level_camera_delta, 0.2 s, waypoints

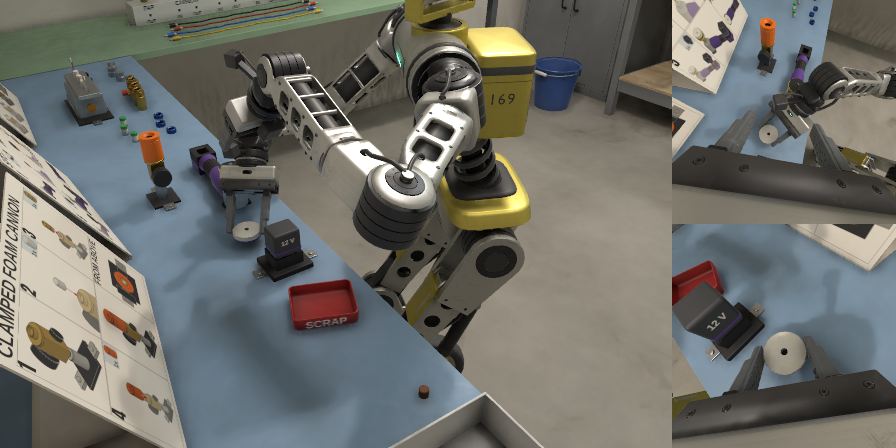R -199 643 947, -7 72 -69, -100 0 10, 55. L -174 445 943, -41 73 55, 80 0 60, 76. Base. Camera 680, -2 56 83, 100 4 0

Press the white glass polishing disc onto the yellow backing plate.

R527436563500513500490 L500500500500501499500 B500500500
